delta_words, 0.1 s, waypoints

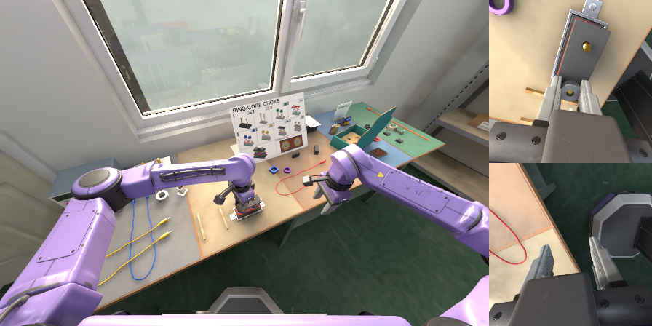R 268 511 283, 0 100 0, 18 0 -98, 51. L -12 562 310, 0 100 0, 54 0 -84, 25. Base. Head 0 47. Camera 1394, 0 73 68, 100 0 0

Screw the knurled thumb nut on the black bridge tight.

R left 1 close 1 L right 0 cw 62 close 25 B500500501 E501500
